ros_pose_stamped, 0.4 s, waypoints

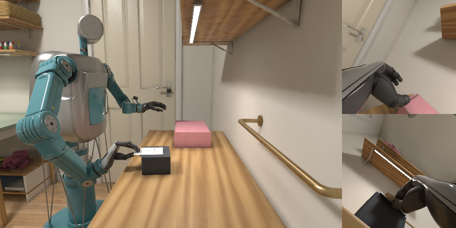R 419 -300 75, 99 11 -4, 4 1 100, 0, tips 15 42 124, 21 52 125, 4 53 125. L 471 221 165, 94 -26 -23, -30 -93 -21, 39, tips 15 -20 125, 21 -74 126, 4 -74 125. Base. Camera 607 -1074 378, -6 98 -19, 100 6 0
right_pose: {position: {x: 0.4186, y: -0.2999, z: 0.0753}, orientation: {x: 0.479, y: 0.538, z: 0.517, w: 0.462}}
right_gripper: {position: 0.0000}
right_thumb: {thumb_x: 0.0153, thumb_y: 0.0417, thumb_z: 0.1240}
right_index: {index_x: 0.0212, index_y: 0.0521, index_z: 0.1255}
right_middle: {middle_x: 0.0043, middle_y: 0.0527, middle_z: 0.1251}
left_pose: {position: {x: 0.4714, y: 0.2206, z: 0.1653}, orientation: {x: 0.762, y: -0.186, z: 0.620, w: 0.017}}
left_gripper: {position: 0.0395}
left_thumb: {thumb_x: 0.0155, thumb_y: -0.0198, thumb_z: 0.1246}
left_index: {index_x: 0.0210, index_y: -0.0744, index_z: 0.1256}
left_middle: {middle_x: 0.0037, middle_y: -0.0741, middle_z: 0.1254}
base: {forward: 0.0000, left: 0.0000, turn_left: 0.000}

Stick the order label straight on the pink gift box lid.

right_pose: {position: {x: 0.4176, y: -0.2999, z: 0.0774}, orientation: {x: 0.480, y: 0.538, z: 0.517, w: 0.462}}
right_gripper: {position: 0.0002}
right_thumb: {thumb_x: 0.0171, thumb_y: 0.0567, thumb_z: 0.1183}
right_index: {index_x: 0.0203, index_y: 0.0418, index_z: 0.1213}
right_middle: {middle_x: 0.0040, middle_y: 0.0482, middle_z: 0.1223}
left_pose: {position: {x: 0.4713, y: 0.2205, z: 0.1654}, orientation: {x: 0.762, y: -0.186, z: 0.620, w: 0.017}}
left_gripper: {position: 0.0394}
left_thumb: {thumb_x: 0.0156, thumb_y: -0.0197, thumb_z: 0.1246}
left_index: {index_x: 0.0209, index_y: -0.0746, index_z: 0.1256}
left_middle: {middle_x: 0.0038, middle_y: -0.0734, middle_z: 0.1254}
